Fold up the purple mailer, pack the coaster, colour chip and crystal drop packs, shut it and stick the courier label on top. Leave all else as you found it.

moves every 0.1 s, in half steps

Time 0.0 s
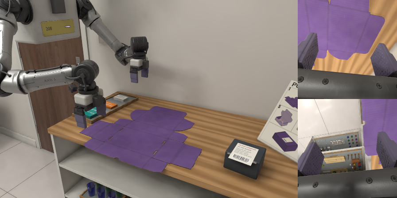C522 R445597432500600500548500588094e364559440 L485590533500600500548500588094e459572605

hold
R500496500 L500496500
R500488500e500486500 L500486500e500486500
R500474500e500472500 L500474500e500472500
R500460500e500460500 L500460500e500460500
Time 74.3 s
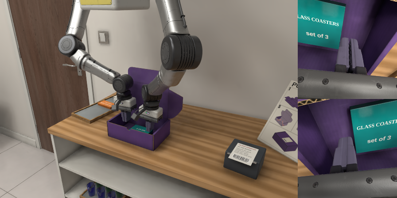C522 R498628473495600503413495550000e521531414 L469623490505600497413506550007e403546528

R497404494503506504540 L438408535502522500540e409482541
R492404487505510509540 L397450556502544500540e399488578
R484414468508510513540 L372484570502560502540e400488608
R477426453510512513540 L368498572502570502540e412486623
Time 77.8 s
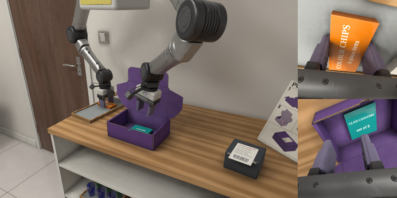C522 R492603463483598512422479559046e530508399 L432639563500600500559500581055e388540605

hold
L500482500
L496460497
L478436485
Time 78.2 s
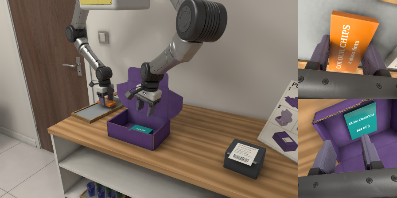C522 R492603463483598512422479559046e530508399 L432634562500600500559500581055e386538606

L457422465
L434434442e451472494
L418456428
L409470421500502500500
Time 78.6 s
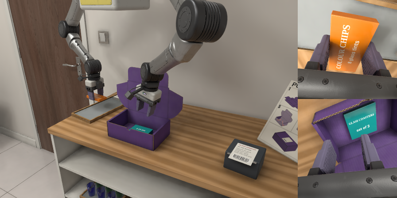C522 R492603463483598512422479559046e530508399 L418622550500600500559500580055e376532605

L407472422
L418474430
L434480444
L461488467
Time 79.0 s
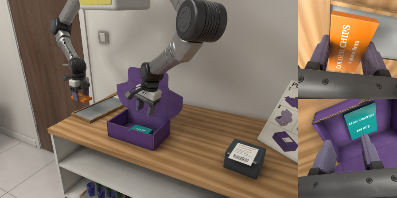C522 R492603463483598512422479559046e530508399 L402617537500600500560500580055e367529598

hold
hold
hold
B500499501
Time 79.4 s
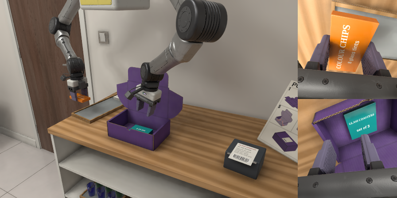C522 R492603463483598512422479559046e530508399 L401617536500600500560500580055e366528597

B503492504
B508479509
B513465515
B517453520
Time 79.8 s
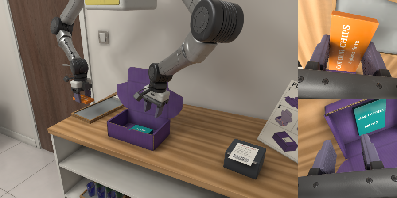C522 R503603459483598512420479556046e540509397 L410617530500600500557500582055e371528591

R504498497 B519445523
B519442524
B518445523
B515452520
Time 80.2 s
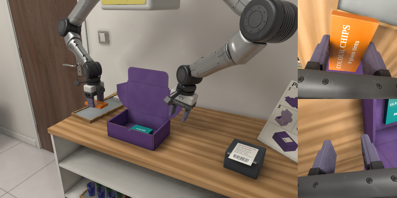C522 R529603449482598510416479551046e569508391 L431617514500600500552500586055e388528573

B510464515
B505478510
hold
hold
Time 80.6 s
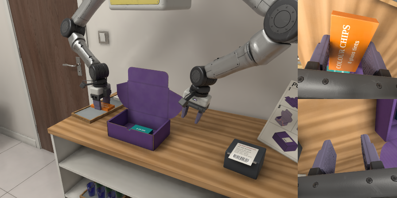C522 R537603446482598510415479549046e583508388 L437617508500600500550500587055e395528564

hold
hold
hold
hold
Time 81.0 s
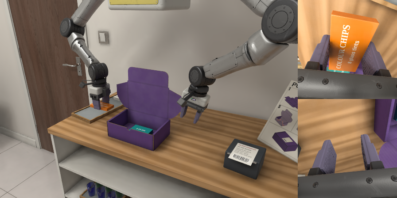C522 R536603447482598510415479549046e582508388 L437617509500600500550500587055e395528564

L532498482
L565496461
L597494443
L605494440
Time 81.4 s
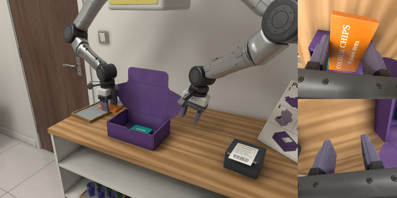C522 R536603447482598510415479549046e582508388 L451616500500600500550500587055e400535558

L613494436e568562434
L615494436e576558431
L614496434e581552429
L605506438
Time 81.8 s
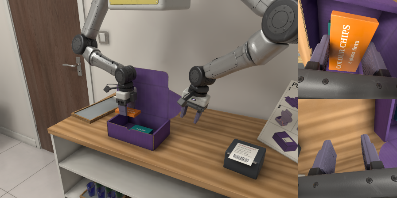C522 R536603446482598510415479549046e582508388 L474616487500600500550500587055e415547543

L584544452
L555580472
L525590491
L508576499
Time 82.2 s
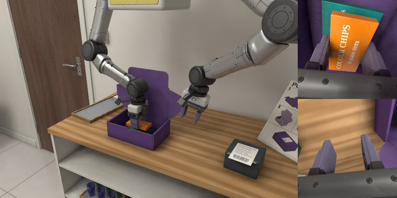C522 R537603447482598510415479549046e582508388 L484631482500600500550500587055e429552533

L498554500
L498534500498500500517
L500516502
hold
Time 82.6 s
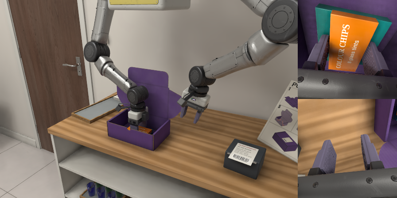C522 R536603447482598510415479549046e582508388 L484637482500600500550500587064e432553532

L498500500
hold
hold
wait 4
L498500502
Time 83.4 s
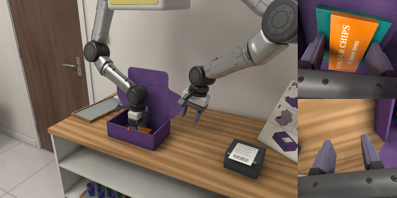C522 R536603447482598510415479549046e582508388 L484637482500600500550500587072e432553532

hold
hold
hold
L500466500
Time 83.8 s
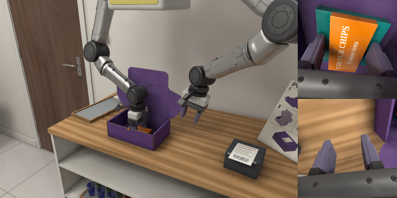C522 R536603446482598510415479549046e582508388 L484637482500600500550500587072e432553533

L498428500502500500506e472492516
L485396506
L468390516500500500500
L430420538
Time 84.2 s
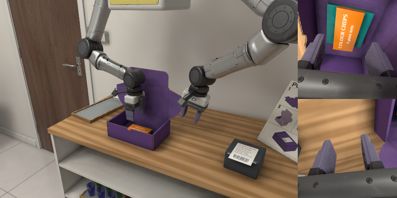C522 R536603446482598510415479549046e582508388 L480616484500600500550500587074e423550537

L397462558
L376490569e410446583
L374498569500502500500e419438586
L376500569500504500500e426432583
